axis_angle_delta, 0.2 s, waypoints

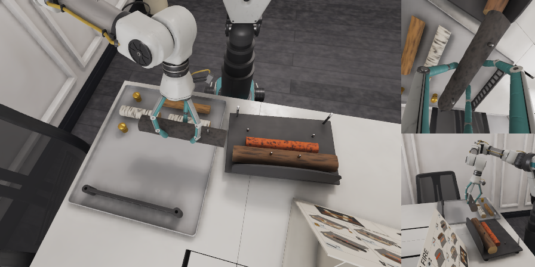R 502 -185 130, 26 -5 -96, 95 -15 26, 72, tips 0 -35 201, 39 24 199, -40 23 199. Base. Camera 792 -65 694, -45 -10 -89, -9 99 -7

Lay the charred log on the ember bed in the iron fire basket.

position: -1.4 7.3 0.4; rotation: 0.26 -0.02 0.97 2.1; gripper: 5.7; thumb: 0.0 2.8 -0.7; index: -0.9 -2.0 -0.3; middle: 0.9 -1.9 -0.3
base: 0.0 0.0 0.0
